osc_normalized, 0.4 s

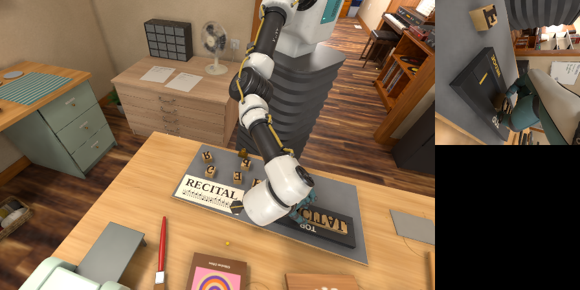R 434 -440 39, 55 38 -75, -58 82 -1, 17, tips 15 25 124, 15 68 125, 7 45 63, -10 43 56, -22 42 51. Base. Camera 505 -797 559, -57 43 -70, 58 81 2

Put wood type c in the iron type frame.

[-0.003, 0.002, 0.011, 0.000, 0.000, 0.000, 0.63, -0.006, -0.091, 0.018, -0.014, 0.090, 0.020, 0.000, 0.000, 0.000, 0.000, 0.000, 0.000, 0.000, 0.000, 0.000, 0.000, 0.000, 0.000]
